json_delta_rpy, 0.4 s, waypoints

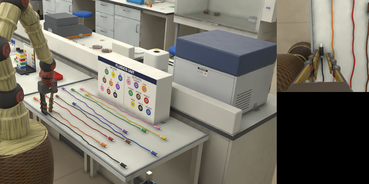R 318 210 23, 0 14 -99, 100 1 1, 25. Base. Camera -499 -1369 889, 63 67 -39, 74 -67 4

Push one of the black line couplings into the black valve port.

{"arm": {"position": {"x": 0.0, "y": 0.0, "z": -2.0}, "grip": 0.00}, "base": {"forward": 0.5, "left": -0.2, "turn_left": 0.0}}
